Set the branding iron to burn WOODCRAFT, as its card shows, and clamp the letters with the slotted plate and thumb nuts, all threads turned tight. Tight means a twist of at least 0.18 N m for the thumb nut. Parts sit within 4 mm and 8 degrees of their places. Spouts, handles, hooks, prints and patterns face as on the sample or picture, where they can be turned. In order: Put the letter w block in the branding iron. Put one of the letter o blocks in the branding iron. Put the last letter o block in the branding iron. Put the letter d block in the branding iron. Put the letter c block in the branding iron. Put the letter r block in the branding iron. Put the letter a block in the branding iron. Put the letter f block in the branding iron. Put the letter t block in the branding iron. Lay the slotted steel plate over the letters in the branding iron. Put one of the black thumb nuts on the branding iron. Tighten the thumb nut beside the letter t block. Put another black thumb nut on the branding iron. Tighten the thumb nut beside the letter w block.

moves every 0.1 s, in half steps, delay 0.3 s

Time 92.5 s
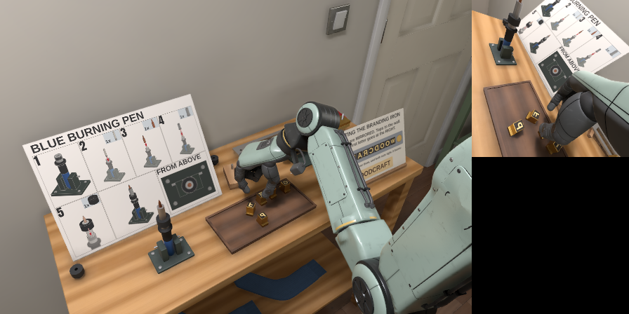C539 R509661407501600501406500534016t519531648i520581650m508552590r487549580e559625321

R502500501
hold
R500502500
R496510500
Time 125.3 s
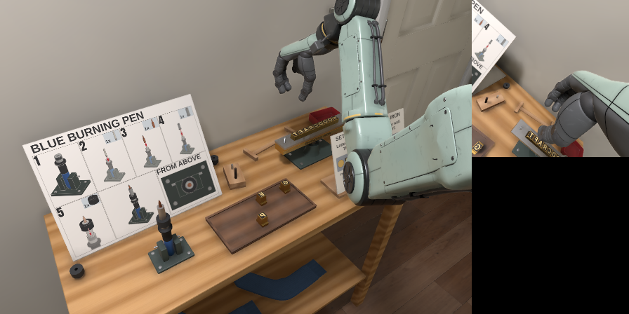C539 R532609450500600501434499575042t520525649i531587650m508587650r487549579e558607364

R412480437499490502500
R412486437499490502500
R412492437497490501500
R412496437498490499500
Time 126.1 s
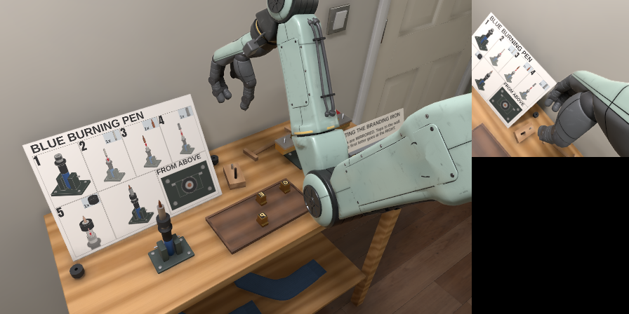C539 R491601421501600501424500564042t520526648i531587650m508587650r487548580e539610355

R414516437499490502500
R414520437497490501500
R414524437500492500500
R414526437500492500500
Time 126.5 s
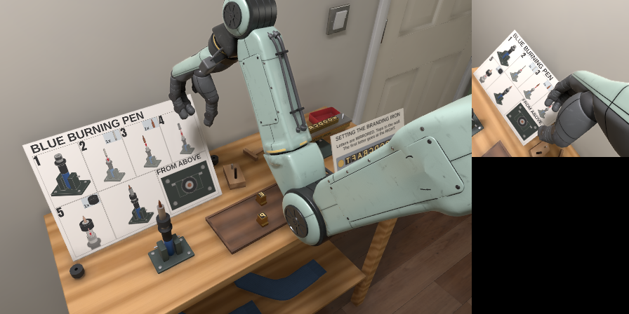C539 R473603408500600501419500559042t520526648i531587650m508587650r487548580e531611347

R415530438499490502500
R419536440499490502500
R420542442499490502500
R420546442499490502500
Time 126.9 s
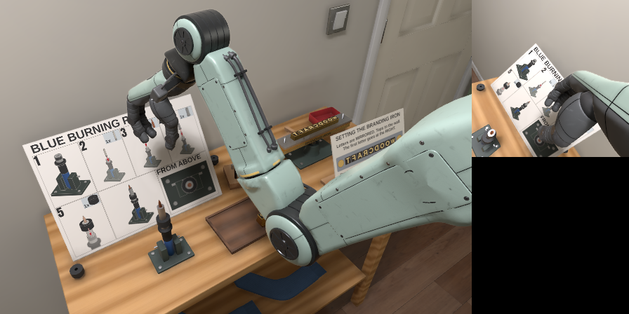C539 R454608394501600500416501554042t520526648i531587650m508587650r487548580e524612339

R422550443501492503500
R425556446501492503500
R429562448499490502500
R433570452499490502500
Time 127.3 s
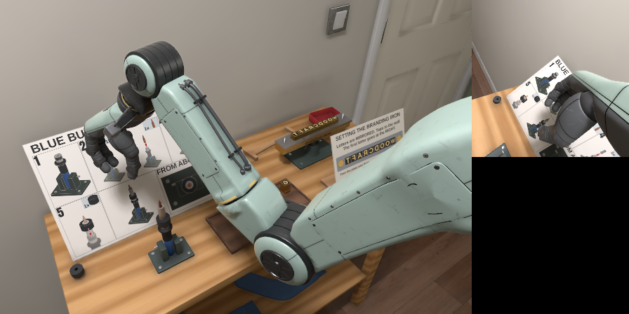C539 R436618381501600500412501547042t520526648i531587650m508587650r487548580e520613332

R438576456501490503500
R445582461501492503500
R453590467499492502500
R463596474499492502500
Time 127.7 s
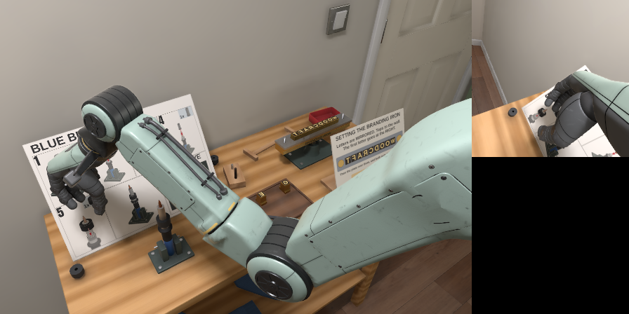C539 R420633369501600500409501541042t520526648i531587650m508587650r487548580e518614326

R473596482501492503500
R484582491501492503500
R494560498499494502500
R500536500
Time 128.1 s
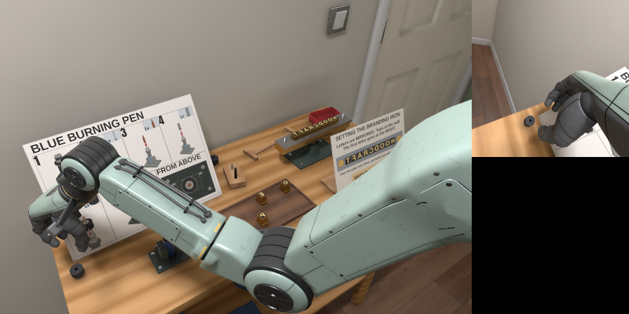C539 R410653362501600500406501534042t520526648i531587650m508587650r487548580e517614323

R501516503
hold
hold
hold
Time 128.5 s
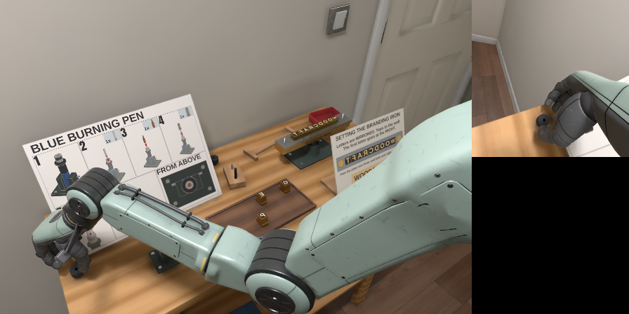C539 R409665361501600500405501531042t520526648i531587650m508587650r487548580e517614323

hold
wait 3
R500512504
R499522506501498503500
R498526504
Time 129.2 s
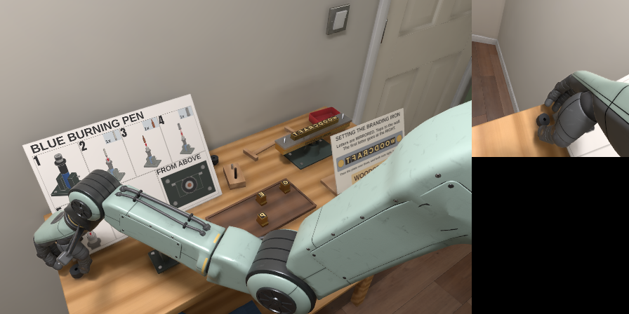C539 R409665361500600500405500531042t520526648i531587650m508587650r487548580e518614323

R499526502500500500500t500501500i500498500m500498500
R499520502t500504500i500495500m500495500
R500512500i500495500m500495500
R500506500t500504500i500495500m500495500
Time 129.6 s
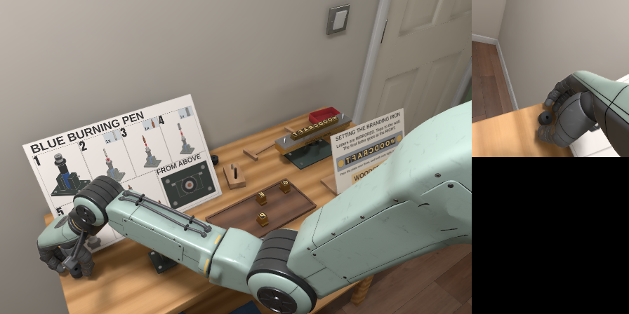C539 R408671362500600500405500531040t520526648i531586650m508586650r487548580e518614323

Rt500503500i500495500m500495500
Rt499503500i500494500m500495500
Rt499503500i500494500m500495500
Rt500504500i500494500m500495500
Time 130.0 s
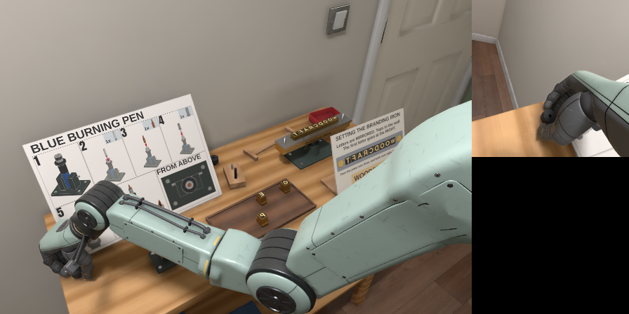C539 R408672362500600500405500531028t520531648i531579650m508579650r487548580e518614323

Rt500504500i500494500m500495500
Rt500499500i500500499m500495500
R502496501t501505499i499496499m500498499
R502480501t502517496i499491498m500494497r500500497
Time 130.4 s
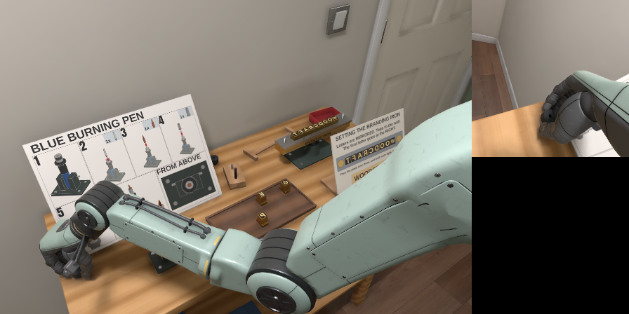C539 R408672362500600500405500531022t519533649i531574651m508574650r487548580e518614323

R502460501t502523494i498489497m500493496r500500496
R507432505t502521494m500492496
R515412511t502521494i498487496m500491496r500500496
R526404520t502523493i498486495m499490496
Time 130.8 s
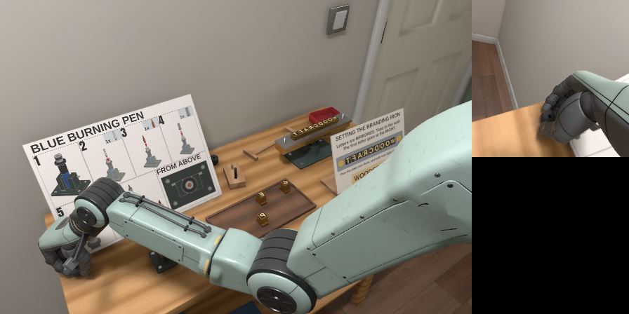C539 R409667362500600500405500531019t520534649i531573651m508572650r487548577e518614323

R537406526t502526492i497485495m499488495r500500497
R548412536t503529490i497484494m499487494r500501497
R556420543r500501497
R564430549m500488495r500501497
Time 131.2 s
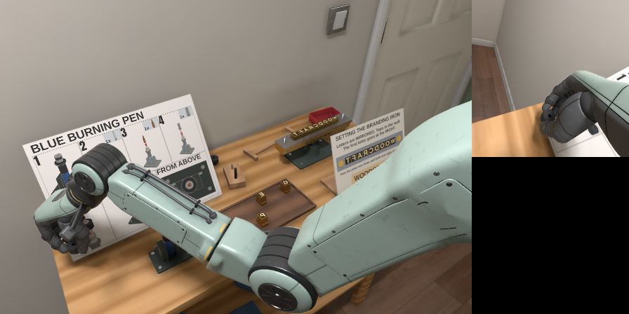C539 R414647366499600501405499531018t520535649i531572650m508571649r487548573e519614325

R571440552r500501497
R578450557
R581458560
R582468563r500502499
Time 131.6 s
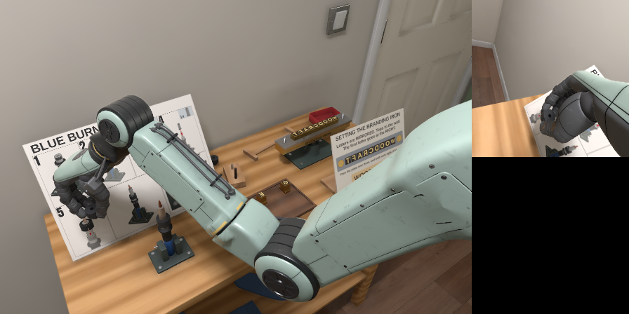C539 R428632377499600501405499531018t520535649i532572650m509572650r487550569e522615330

R584474564
R586480565
R587486565
R587490565
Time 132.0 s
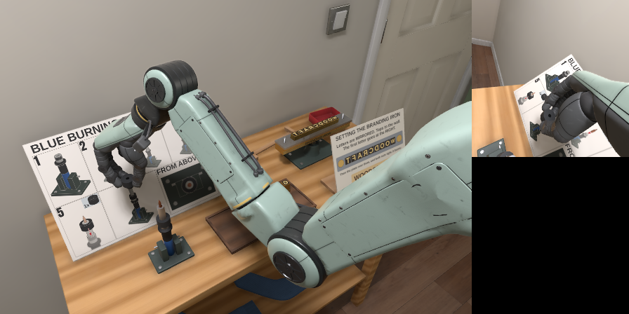C539 R446624390499600500405499531018t520535649i532572650m509572650r487552567e529615336

R587494565
R586498565
R586502563
R586506563
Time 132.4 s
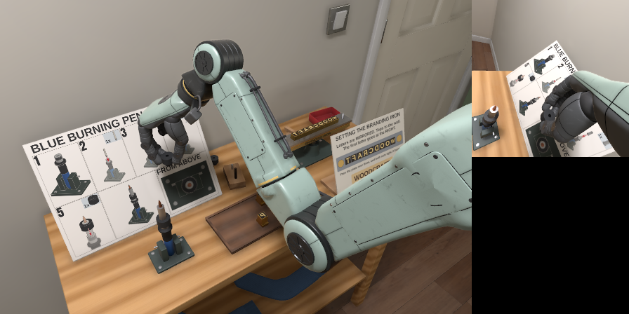C539 R466622404499600500405499531018t520535649i532572650m509572650r487552567e536615343

R586508563
R584510564
R584514564
R585518562
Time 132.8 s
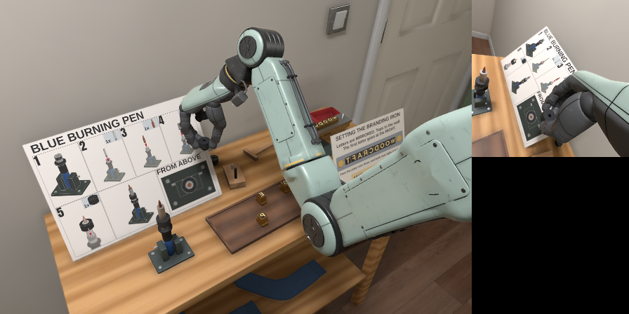C539 R485623418499600500405499530018t520535649i532572650m509572650r487552567e544614349

R585520562
R585522562
R583526561
R581530560
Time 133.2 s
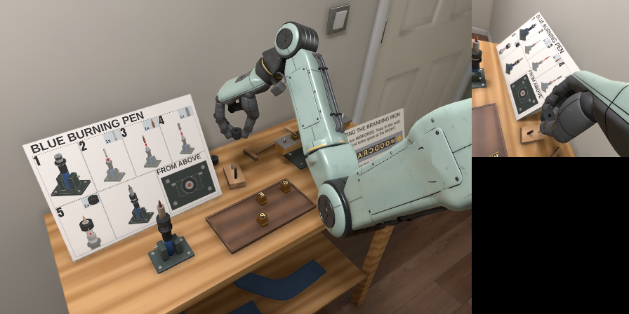C539 R506627434499600500405499530018t520535649i532572650m509572650r487552567e551612356

R579534560
R574538555
R567540548
R545538532
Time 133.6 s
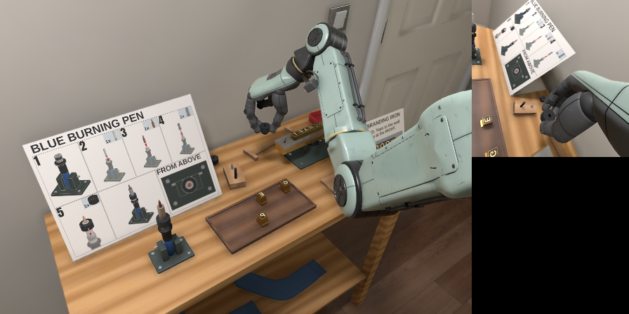C539 R522633446499600499405499530018t520535649i532572650m509572650r487552567e559608363

R524532519
R508518506
hold
R498500499
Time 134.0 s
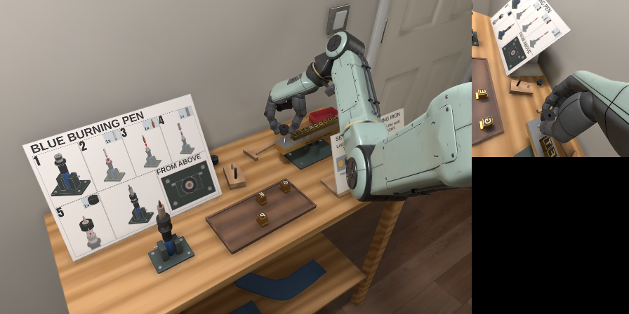C539 R533642454499600500405499530018t520535649i532572650m509572650r487552567e563605367

R500500500
hold
R500504500
R500508500
R499508502
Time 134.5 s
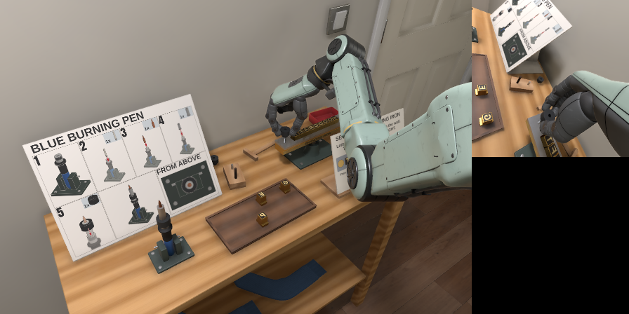C539 R533642454500600500405500531018t520535649i532572650m509572650r487552567e563605366

R499506502
hold
R499502497
R501502498
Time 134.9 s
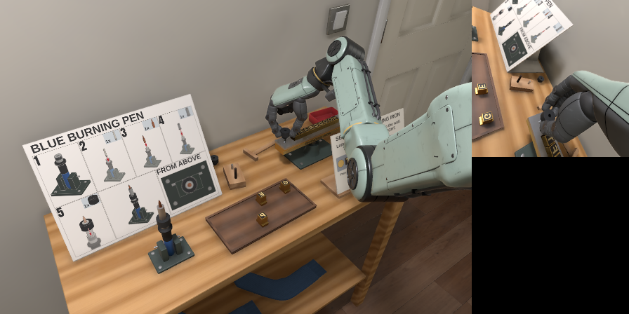C539 R533644454500600500405500531018t520535649i532572650m509572650r487552567e563605366

R503502499
hold
R501500503
hold
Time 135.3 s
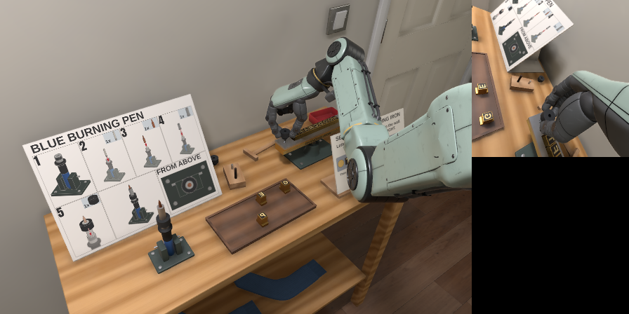C539 R533644454500600500405500531018t520535649i532572650m509572650r487552567e563606366

R499502502
R497504501
R500506500
R501506498
